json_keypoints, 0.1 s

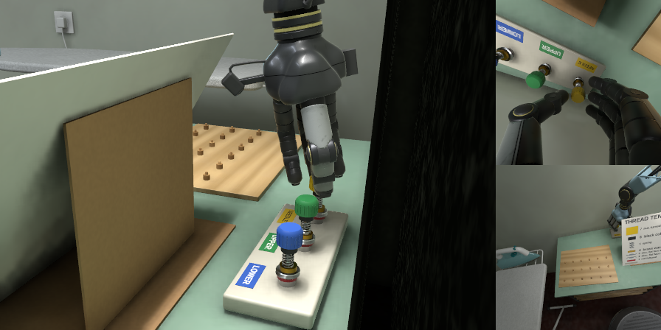R 800 38 855, 20 4 -98, -26 96 -1, 35, tips 0 -30 176, 30 26 178, 0 28 179, -30 26 178. Camera 843 -566 1077, -21 92 -34, 97 23 2
{"arm": {"points": [776.8, 33.6, 972.6, 807.6, 11.9, 855.4, 793.2, 64.6, 854.7], "thumb": [0.0, -29.8, 175.5], "index": [30.3, 26.0, 178.1], "middle": [0.0, 28.0, 178.5], "ring": [-30.3, 26.0, 177.9]}}

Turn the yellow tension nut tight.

{"arm": {"points": [780.2, 22.9, 972.3, 816.5, 14.5, 855.0, 784.9, 59.2, 854.8], "thumb": [0.0, -30.3, 175.5], "index": [30.3, 27.2, 178.4], "middle": [0.0, 27.8, 178.6], "ring": [-30.3, 26.7, 178.1]}}
